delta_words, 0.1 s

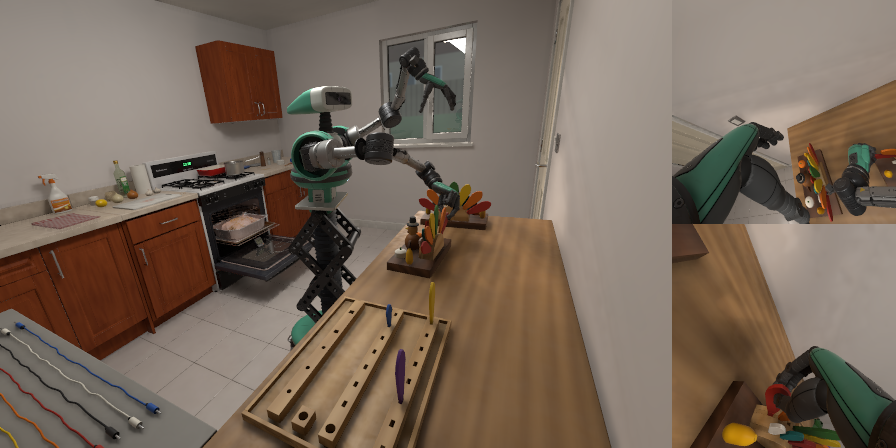R 399 402 1148, -25 80 -54, 85 -9 -52, 0, tips 15 37 124, 24 51 125, 5 53 125, -10 43 56, -22 42 51. L 398 8 1316, 0 100 0, -97 0 24, 96, tips 15 12 123, 21 -106 124, 4 -106 125, -13 -107 122, -28 -104 102. Base. Camera 1402, -3 33 94, 100 8 0

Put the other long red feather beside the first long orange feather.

R left 2 down 3 near 4t502522491i496487494m500490494r500500500l501499501 L right 0 B500500500
